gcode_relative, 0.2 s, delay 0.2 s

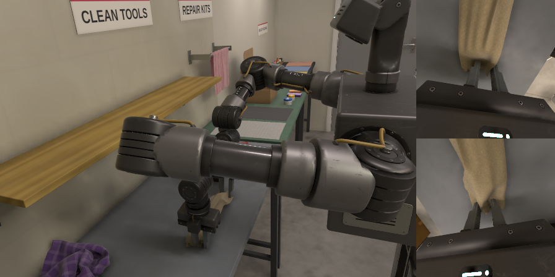R 484 -141 15, 4 9 -99, 100 1 4, 22. L 467 124 14, 6 -9 -99, -100 -2 -6, 23. Base. Camera 128 759 637, 38 -84 -38, -92 -38 -8

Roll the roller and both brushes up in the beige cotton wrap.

T1 G91 G1 X-1.1 Y0.2 Z1.2 A-0.1 B-0.1 C0.0 S18.3
T2 G91 G1 X-1.0 Y-0.6 Z-1.0 A-0.1 B-0.2 C0.0 S17.5
